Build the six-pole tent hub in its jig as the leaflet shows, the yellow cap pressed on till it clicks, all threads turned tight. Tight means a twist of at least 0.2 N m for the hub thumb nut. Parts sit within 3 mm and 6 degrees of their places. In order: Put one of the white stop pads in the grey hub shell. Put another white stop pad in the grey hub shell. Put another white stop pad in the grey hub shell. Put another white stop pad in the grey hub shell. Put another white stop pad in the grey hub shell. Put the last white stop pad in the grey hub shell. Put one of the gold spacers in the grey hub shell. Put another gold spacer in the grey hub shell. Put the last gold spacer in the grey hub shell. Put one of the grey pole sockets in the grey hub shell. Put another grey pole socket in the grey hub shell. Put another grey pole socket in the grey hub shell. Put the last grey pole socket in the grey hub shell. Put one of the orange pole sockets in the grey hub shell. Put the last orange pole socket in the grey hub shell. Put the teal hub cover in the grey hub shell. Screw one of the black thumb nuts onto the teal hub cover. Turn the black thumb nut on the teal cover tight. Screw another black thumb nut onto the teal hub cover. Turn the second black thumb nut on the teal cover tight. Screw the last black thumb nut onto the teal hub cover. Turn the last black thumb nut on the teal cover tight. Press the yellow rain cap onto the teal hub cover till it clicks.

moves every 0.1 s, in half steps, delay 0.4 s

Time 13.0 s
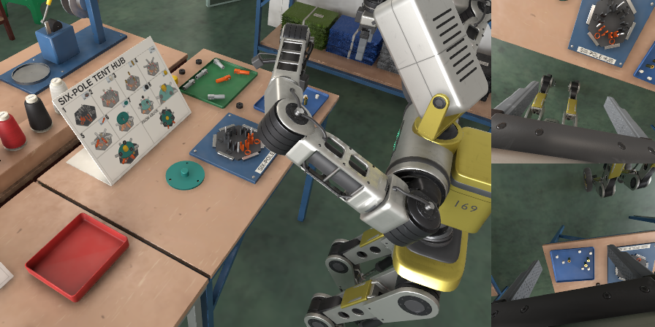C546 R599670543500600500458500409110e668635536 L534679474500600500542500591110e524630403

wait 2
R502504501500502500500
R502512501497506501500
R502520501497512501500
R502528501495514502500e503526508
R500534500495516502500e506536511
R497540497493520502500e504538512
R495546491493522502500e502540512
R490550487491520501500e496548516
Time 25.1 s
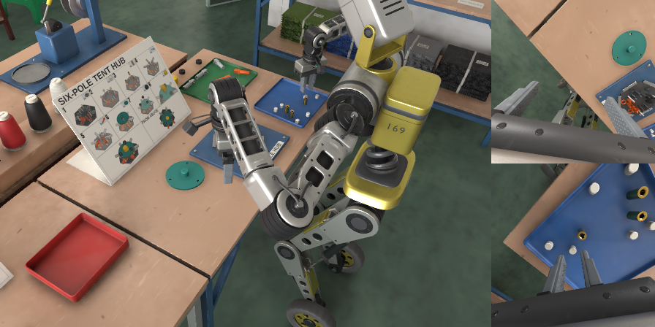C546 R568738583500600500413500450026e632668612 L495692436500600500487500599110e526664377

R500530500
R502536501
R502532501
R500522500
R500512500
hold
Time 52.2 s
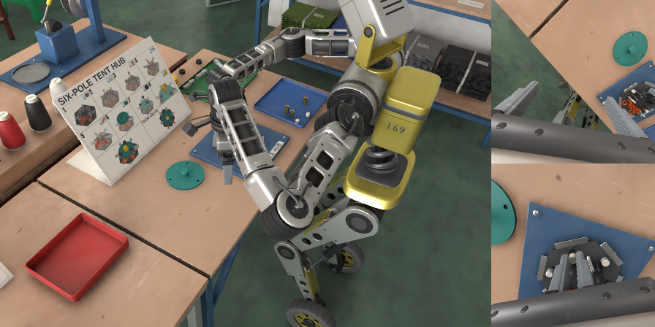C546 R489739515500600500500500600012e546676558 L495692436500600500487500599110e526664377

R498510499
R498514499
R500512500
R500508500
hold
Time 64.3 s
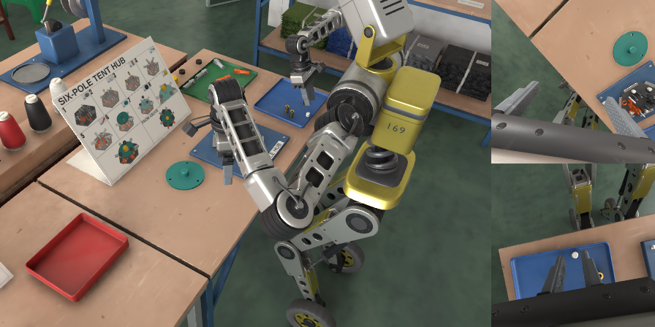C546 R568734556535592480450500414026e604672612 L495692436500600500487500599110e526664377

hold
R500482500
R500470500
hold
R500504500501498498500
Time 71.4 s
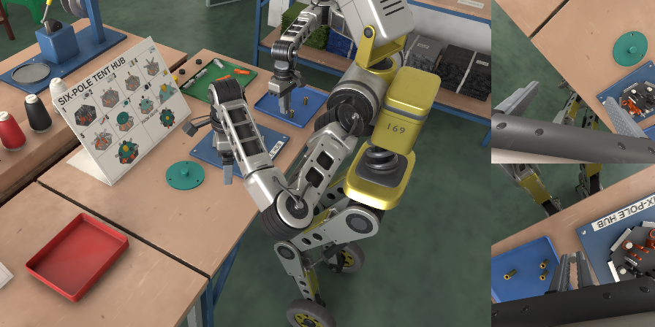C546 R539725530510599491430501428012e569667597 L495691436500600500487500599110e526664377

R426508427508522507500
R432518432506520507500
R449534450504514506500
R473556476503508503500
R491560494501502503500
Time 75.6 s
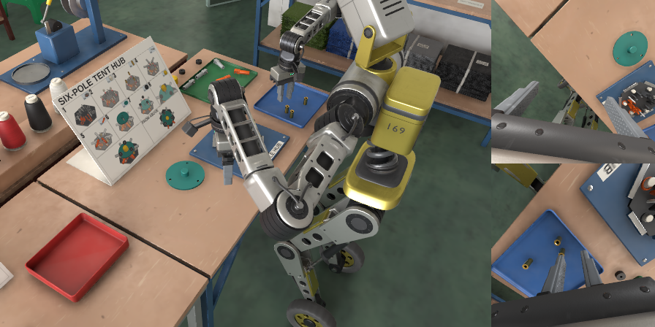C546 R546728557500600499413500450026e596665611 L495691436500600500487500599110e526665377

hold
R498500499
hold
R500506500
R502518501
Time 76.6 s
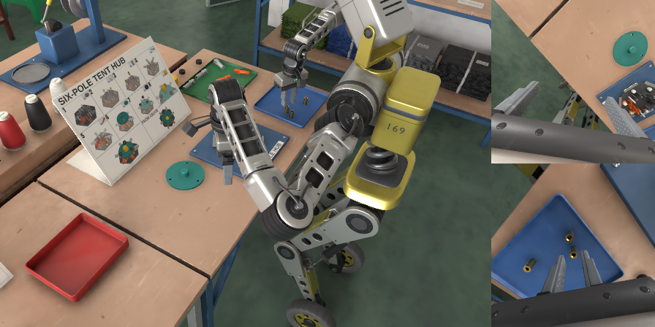C546 R549739561501600500413500450026e598669611 L495692436500600500487500599110e526665377

hold
hold
R500500500502500501474
hold
R501500498500500500500
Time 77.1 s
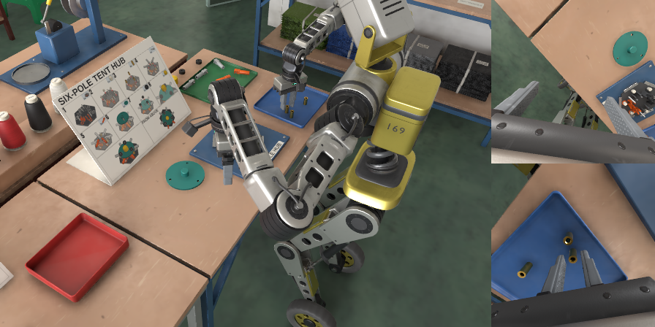C546 R548742561500600500413500450026e597670611 L495692436500600500487500599110e526665377

hold
R500498500
R500480500
R500458500
R500432500e505462504
R494416498
R469426479
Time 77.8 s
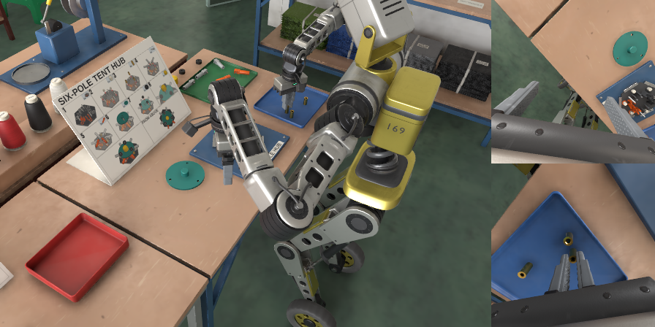C546 R548741561500600500413500450012e597670611 L495692436500600500487500599110e526665377

R443450460
R423474446
R414492440
R413500437
R411500437
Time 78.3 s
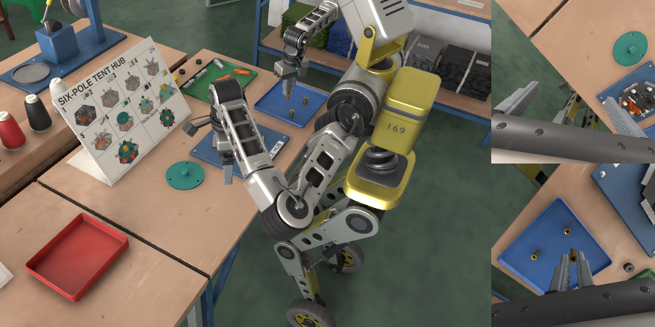C546 R544723558500600500413500450012e590661609 L495691436500600500487500599110e526665377

R409500436e419494433
R409502436
R408502438
R410502439
R417506443
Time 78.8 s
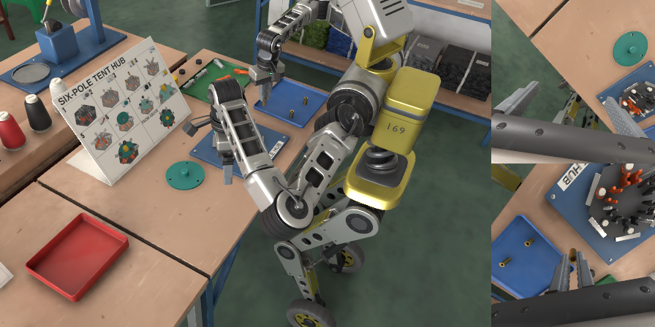C546 R521721541501600500413501450012e565661593 L495692436500600500487500599110e526665377

R429514450
R455522472
R478526489
R492518499
hold
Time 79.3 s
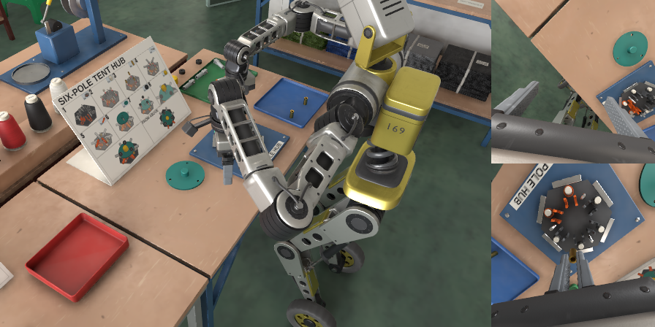C546 R498722524501600500413501450012e549662571 L495692436500600500487500599110e526665377

hold
hold
R499506502
R499512502
R502516501
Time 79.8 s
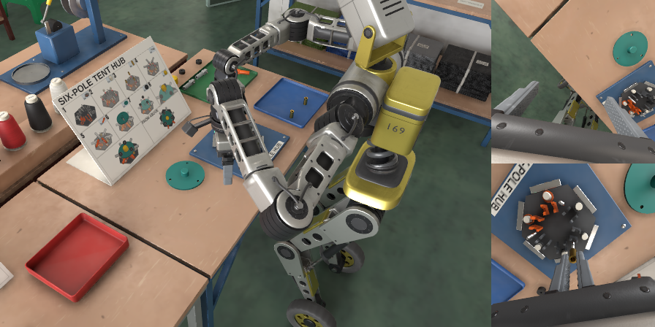C546 R493726521500600500413500450012e548664568 L495692436500600500487500599110e526665377

R502520501
R500530500
R500536500
R500532500
R500524500
R500514500
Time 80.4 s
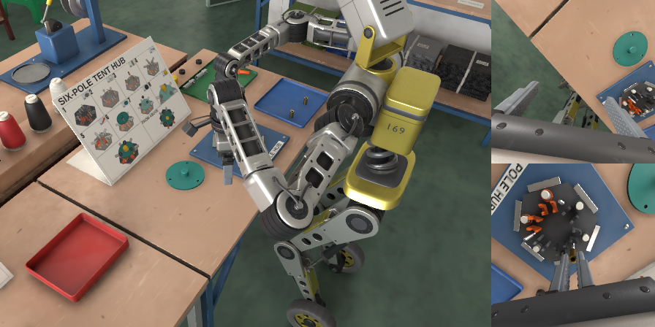C546 R493730522500600500413500450012e548667568 L495692436500600500487500599110e526665377

hold
hold
hold
R500498500500500500511
hold
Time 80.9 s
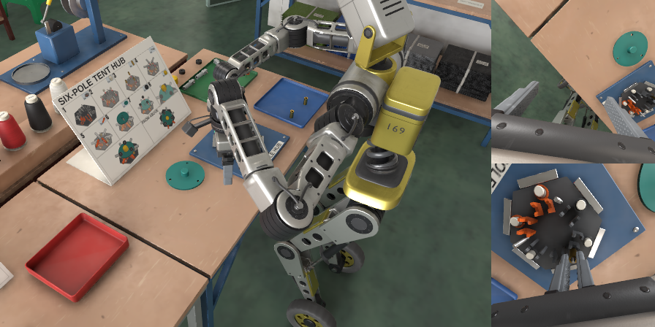C546 R493736522500600500413500450012e548670567 L495692436500600500487500599110e526665377

hold
hold
R500492500
R500476500
R514462508500500500503
R539456522
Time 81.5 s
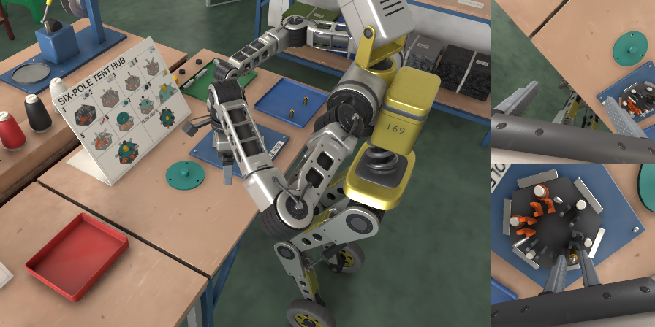C546 R493736522500600500413500450023e548670567 L495692436500600500487500599110e526665377

R563464536
R580482543
R587496545
R589502546
R589502548
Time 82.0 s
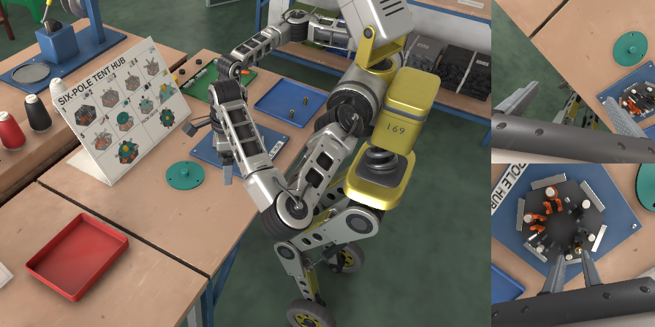C546 R499728525500600501413500450026e552664576 L495692436500600500487500599110e526665377

R589502548
R589502548
R589502548
R589502548
R589502548
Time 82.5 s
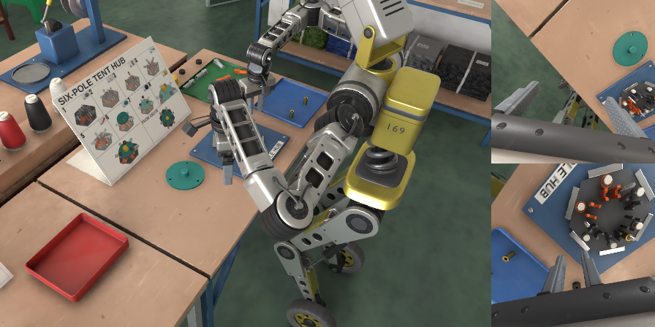C546 R522727538499600500413500450026e568663596 L495692436500600500487500599110e526665377

R578514542
R557536529
R534544518
R514536508e513510505
R504522501
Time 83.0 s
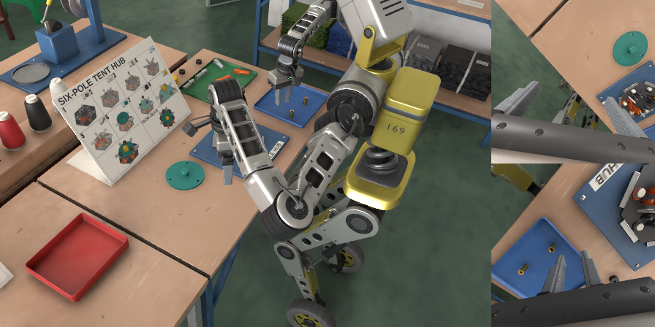C546 R546727551499600500413500450026e590663609 L495692436500600500487500599110e526665377

R500510500500500500500
hold
hold
hold
R500510500
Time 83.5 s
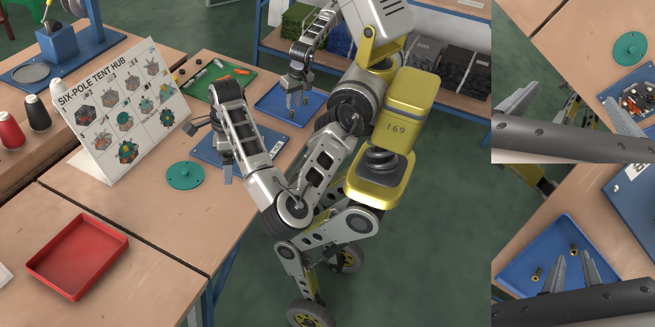C546 R553736554500600500413500450026e595667611 L495692436500600500487500599110e526664377

R500520500
R500524500
R500522500
R500516500
R498508499
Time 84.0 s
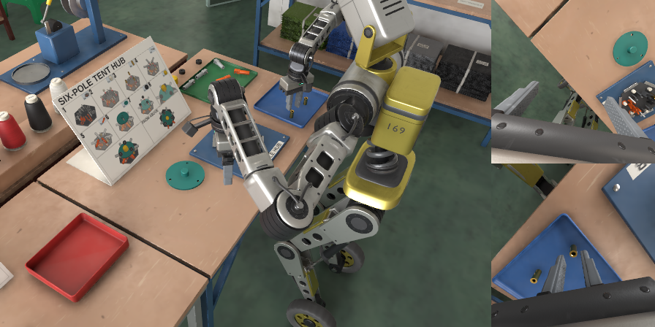C546 R552739554500600500413500450026e595668610 L495692436500600500487500599110e526664377

R500504500
hold
R500500500
R500500500500500500474
hold
